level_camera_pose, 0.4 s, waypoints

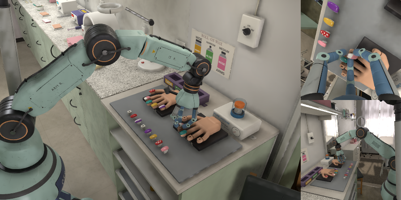R 118 662 778, -19 97 -13, 82 23 52, 20, tips 0 -21 147, 15 7 147, -15 7 147. Base. Camera 1619, 0 58 82, 100 1 0
R530666444481597487582523552020t500500500i500500500m500500500 B500500500

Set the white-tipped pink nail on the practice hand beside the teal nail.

R529666444481597487582523552017t500500499i498500499m502500499
